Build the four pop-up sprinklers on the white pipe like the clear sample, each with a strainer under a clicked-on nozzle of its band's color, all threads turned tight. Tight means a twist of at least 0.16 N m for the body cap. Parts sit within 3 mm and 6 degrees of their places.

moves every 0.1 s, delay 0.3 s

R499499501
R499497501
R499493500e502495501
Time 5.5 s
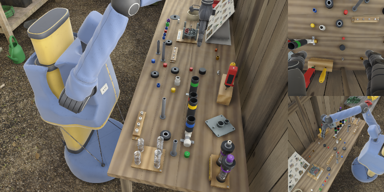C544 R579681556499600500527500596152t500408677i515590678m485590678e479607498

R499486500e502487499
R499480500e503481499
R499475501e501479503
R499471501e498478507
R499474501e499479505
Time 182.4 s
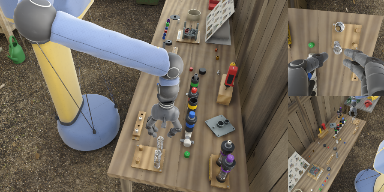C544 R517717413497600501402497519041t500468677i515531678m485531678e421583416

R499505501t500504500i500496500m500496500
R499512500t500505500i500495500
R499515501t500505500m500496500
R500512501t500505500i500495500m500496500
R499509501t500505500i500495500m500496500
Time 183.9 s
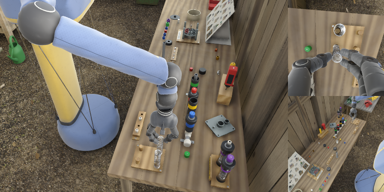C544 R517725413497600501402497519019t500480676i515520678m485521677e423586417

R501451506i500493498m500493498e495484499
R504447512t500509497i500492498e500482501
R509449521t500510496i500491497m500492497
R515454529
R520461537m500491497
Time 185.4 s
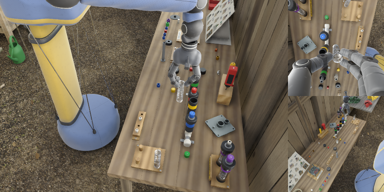C544 R542678456497600500402497519018t500480676i515520678m485521677e442563426

R526495550e539486530
R526495550e537493529
R525496549e535499528
R522498542e530502525
R517499535e525504521
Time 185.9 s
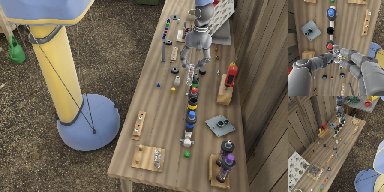C544 R558676485497600500402497519018t500480676i515520678m485521677e466556443

R512498525e517503515
R508498518e512502511
R503498509
R500498504
hold
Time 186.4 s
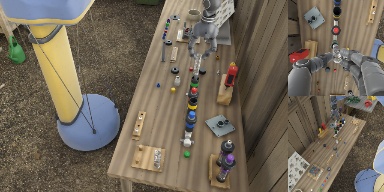C544 R567676501497600500402497519018t500480676i515520678m485521677e478555453

hold
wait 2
R499501500
R499504500500500501500
R499507500
R499511501
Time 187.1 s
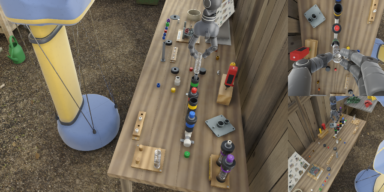C544 R568676502497600500402497519018t500480676i515520678m485521677e478555453

R499515502
R499519502
R499525502
R499531501
R500533501
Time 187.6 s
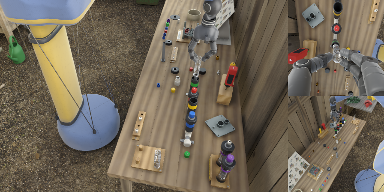C544 R568682501496600501402496519018t500480676i515520678m485521677e480560454

R499534501e508520504
R499534502e508518505
R499532502e507519504
R499523501e505518502
R499512501
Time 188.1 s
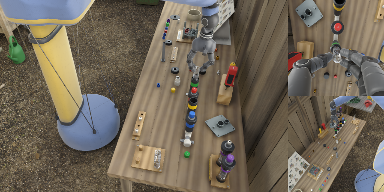C544 R568700501495600501402495519018t500480676i515520678m485521677e483569455

R499503501
R498500501
hold
hold
R499498501t500508498i500493498m500494499
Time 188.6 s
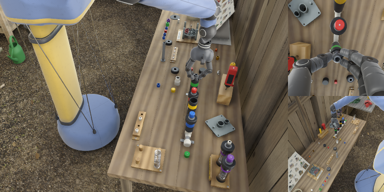C544 R568709501496600501402496519018t500480676i515520678m485521677e484574455

R499497501t500503499i500498499m500498499
Rt500499500i500501500m500501500
R499495502t500498500i500502500m500502500
R498487503t500497500i500503500m500503500
R497479508t500496500i500504500m500504500
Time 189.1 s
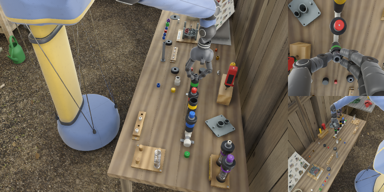C544 R568709501496600501402496519020t500479676i515521678m485522678e484573455

R493482525t500487500i500513500m500513500
R488491544t500480500i500519500m500520500
R486505552t500481500i500518500e515505516
R486515552500500499500e516510517
R486522550
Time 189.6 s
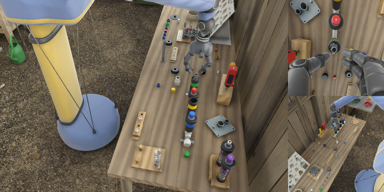C544 R566703508496600501402496519038t500470677i515529678m485530678e484571455

R485524549500500499500
R485527547500500499500
R486528547i500501500
R487529546500500499500e518522523
R487531547
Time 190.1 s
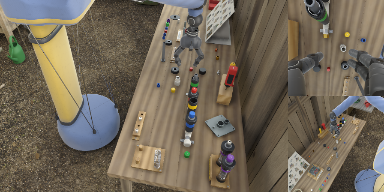C544 R558715537498600500402498519067t500454677i515544678m485544678e494578467

R488532544500500498500
R488533541
R489531534e511525521
R492527527e509522519
R495520517e505517512
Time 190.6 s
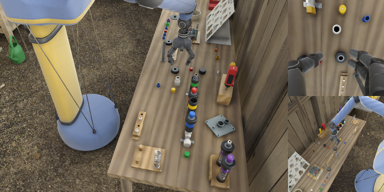C544 R552730559500600499402500520067t500454677i515544678m485544678e503588478

R497514510e502512506
R498507505e501507503
hold
hold
hold
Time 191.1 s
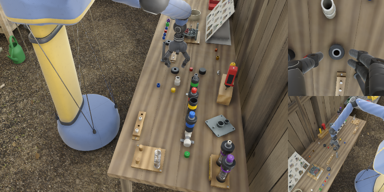C544 R550743569500600500402500520068t500454677i515544678m485544678e507599488

hold
hold
R499499500
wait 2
R500499501
hold
R499499501
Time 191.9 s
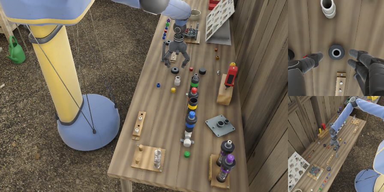C544 R550743569500600500402500520068t500454677i515544678m485544678e507599488

R499503501t500505500i500495500m500495500
R499509501
R499513501t500505500i500495500
R499514501t500505500i500495500m500495500
R500512501t500505500i500495500m500495500
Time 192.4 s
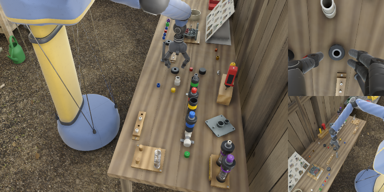C544 R550745569500600500402500520061t500457677i515541678m485541678e507600488

R500509501t500505500i500495500m500495500
R499505501t500505500i500495500m500495500
Rt500505500i500495500m500495500
Rt500501500i500499500m500500501
Rt500510498i500494499m500494499
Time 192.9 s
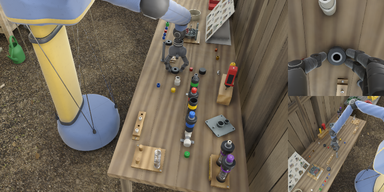C544 R550751569500600500402500519049t500464677i515535678m485535678e508604489

Rt500519494i500487496m500487496
R499496501t500525491i500481494m500481494
R499489501
R500478498500498500500t500524492i500480495m500480495
R501468494500494500500e498475491
R503460487500488500500
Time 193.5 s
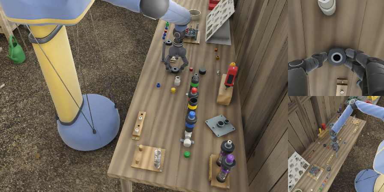C544 R550749569500600500402500520044t500467676i515534678m485534678e507603489

R505455480500481500500
R507454472500475500500
R508456466499471501500
R509459463499468501500e487460482
R510462462499466500500
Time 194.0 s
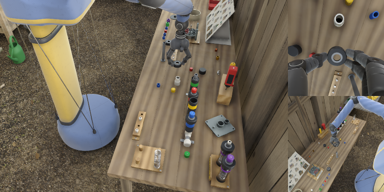C544 R552729560501600500400501492044t500467676i515534678m485534678e504586480

R511465459499464500500
R510468458499463501500
R511469456499462500500e483469485
R512471455500460500500e483471486
R511474453499459500500e484474488
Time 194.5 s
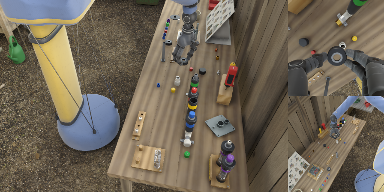C544 R558710538500600500425500434044t500467676i515534678m485534678e495566470

R512479453499458500500e487477492
R511484455499461500500e488488490
R510491462499466500500e488510482
R507498469499472500500e490524480
R504503478499480500500e494526485
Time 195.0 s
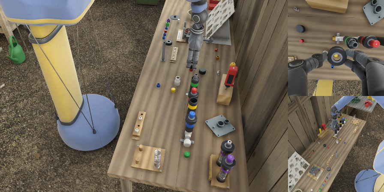C544 R563699515500600500483500401044t500467676i515534678m485534678e487553464

R502503488499488500500e497519491
R501501496e500513496
Re502506500
hold
hold
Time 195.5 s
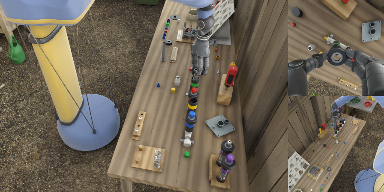C544 R567699502500600500522500402044t500467676i515534678m485534678e482561455

hold
R498501502
R498504503
R498507503499499501500
R499510503
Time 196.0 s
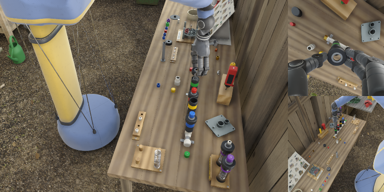C544 R567699502500600500522500402044t500467676i515534678m485534678e482561455

R500515502500500500500
R499518501
R498515501
R499509501
R499504501
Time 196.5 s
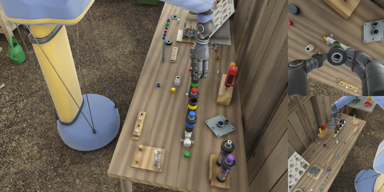C544 R567706502499600500522500402044t500467676i515534678m485534678e484564457

hold
hold
hold
R499501502500511500500t500519495i500483496m500484496
R499501502500523500500t500516495i500485496m500486496
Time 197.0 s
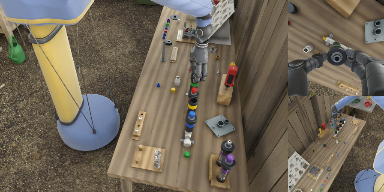C544 R567709502499600500522500402044t500467676i515534678m485533678e485567457

R499501502500530500500t500514496i500486497m500488497
R499501501501535500500t500513497i500488497m500489497
R499501501501542500500t500512497e497516494
R499501501500548500500t500511498m500490498
R499501501500551500500i500489497m500491498
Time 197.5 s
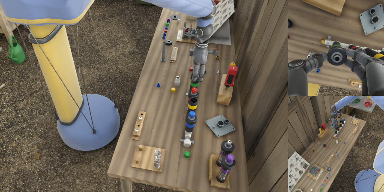C544 R567709502499600500481500402044t500467676i515534678m485533678e484571455

R498501501501552500500i500489498e496518494
R498501501501552500500i500490498
R498501501500552500500
R498501501500552500500t500511497m500492498
R498501501500550500500m500493499e498517498
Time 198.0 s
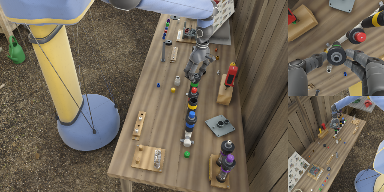C544 R567709502499600501415500447045t500466677i515533678m485533677e482577452

R497501501500550500500
R497501501501549500500i500491498
R497501501501550500500e498514497
R497501501501550501500
R497501502500549501500
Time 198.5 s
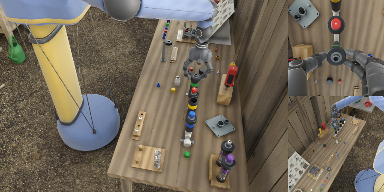C544 R567710502501600501410500544045t500465677i515533678m485532677e479586449

R497501502500549500500
R497501502500549500500e498514499
R497501501501550500500
R497501502501550500500
R497501502501549501500e501511502
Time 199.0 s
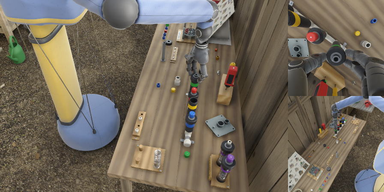C544 R567710502501600500471500596045t500464677i515532677m485532677e478591448

R497501502501549501500
R497501503501550500500
R496500503500550500500
R497501503500550500500e501511502
R498501503501549500500
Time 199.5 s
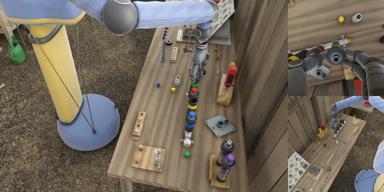C544 R567710502501600500565499576045t500465676i515533678m485532678e477598447

R497500503501549500500
R498500503501549500500
R498501503501549500500e502510503
R498500503500549500500
R499500503500535500500
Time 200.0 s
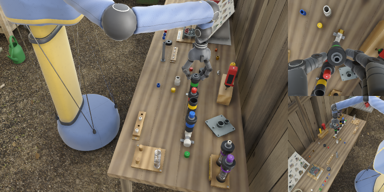C544 R567710502501600499600499495045t500466676i515533678m485533678e476603448

R499500503500516500500
hold
hold
R499499502501498500500t500510498i500491498e501496500
R499498502502496500500t500504499i500496499m500497499e499493498
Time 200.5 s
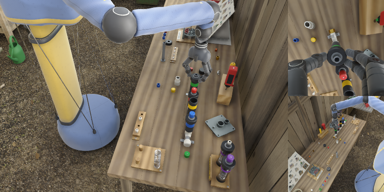C544 R566710502500600499585499448045t500466676i515534678m485533678e476605448

R498498502501492500500t500499500i500501500m500501500
R498498502500486500500t500498500i500502500m500502500
R499498502500480500500t500497500i500503500m500503500
R499498502500474500500
R499498501500464500500i500501500e502494501
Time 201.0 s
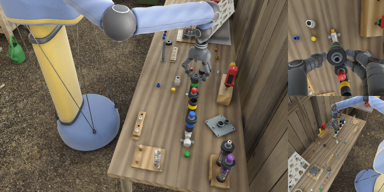C544 R566710502500600500591500459049t500465676i515536678m485535678e476603447

R499498501500455500500
R499498500499452500500
R499498500499451500500t500499500e505491503
R500498501499450500500
R500498501500450500500
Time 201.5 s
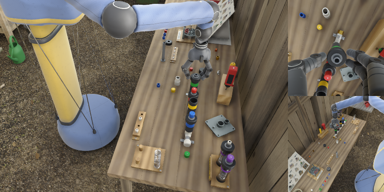C544 R566710502500600500596500527052t500462676i515537678m485537678e477599447

R499498501500451500500e503491502
R499498501499451500500t500499500
R499498502499451500500
R499499501499451500500
R500498501500451500500e504490503
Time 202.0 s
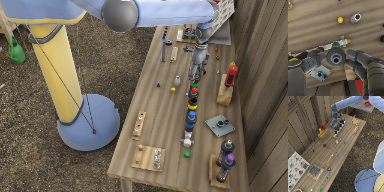C544 R567710502500600500545500589053t500462676i515537678m485537678e477595448

R500499502500450500500
R500498502499450500500
R499498501499451500500e505489503
R499497501500451500500
R499498502500450500500
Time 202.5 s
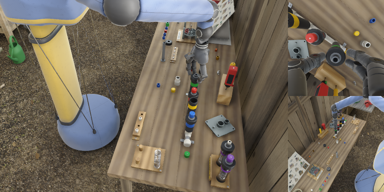C544 R567710502500600500456500590054t500461676i515537678m485537678e479589449

R499499502499450500500e504489504
R500498502499451499500
R499498502500451500500
R499498502500451500500e504488505
R499499501499451500500
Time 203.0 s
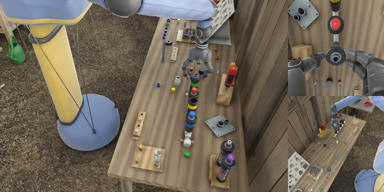C544 R567710502500600500401500510054t500461676i515537678m485537678e481581451

R499498502499451500500
R498498501500451500500
R499497501500451500500e504487506
R498498501500450500500
R499498502499448500500
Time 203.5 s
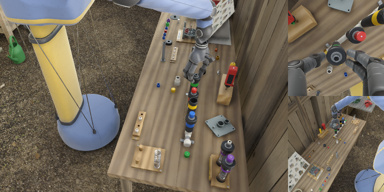C544 R567710502500600500432500427054t500461676i515537678m485537678e483574454

R498499502499448500500e506485510
R499498502500448500500
R499498501500462500500
R499498501500483500500
hold
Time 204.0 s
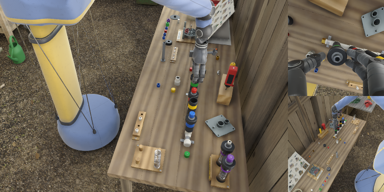C544 R567710503500600500520500402054t500461676i515538678m485537678e485564458

hold
R499498501500502499500t500504500i500495500m500496500
R499498501500506499500
R499499501500519500500t500504500i500495500m500496500
R499499502500533501500t500504500i500501500m500501500e497526491
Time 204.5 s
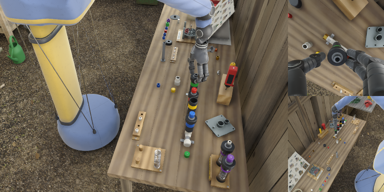C544 R567710502500600500534500406053t500461676i515537678m485537678e485563458

R499499502500543500500t500504500
R498499501500549500500i500496499m500497499
R499498501501552500500t500506499i500491499m500493499
R499499501501551500500t500509498i500489498m500491499
R499499501500549500500t500510497
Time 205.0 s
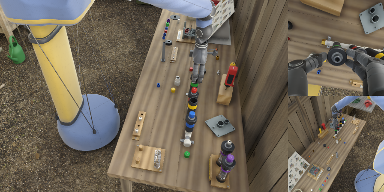C544 R567710502500600500473500404048t500466677i515536678m485536678e483572454

R500499501500546500500t500512497i500489498m500493499e501512500
R499499501500544500500i500490498e501506500
R499499501500546500500
R499499500500549500500e499513498
R498499500500550500500
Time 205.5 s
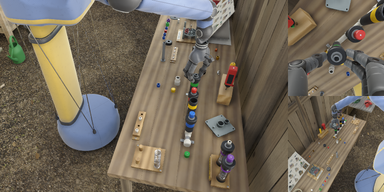C544 R567710502500600500408500460045t500466677i515534678m485532678e481579452

R498499500500550500500
R498499500501549500500
R497499500501549500500e498512497
R497499500500549500500
R497499501500549500500
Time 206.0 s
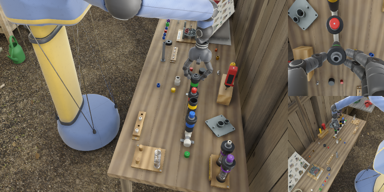C544 R567710502500600500413500549045t500465677i515533678m485532678e480586450

R496499501500548500500
R496499501501549500500e500513499
R496499502501549500500e500511500
R496499502500549501500
R496499502501549501500
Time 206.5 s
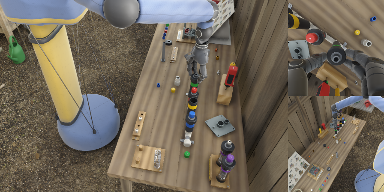C544 R567710502501600500485500599045t500465677i515533678m485532678e478591448

R496499503501549500500
R496499503500548500500e499511500
R497499503500548500500e500510501
R497499504501548500500
R497499504501549500500
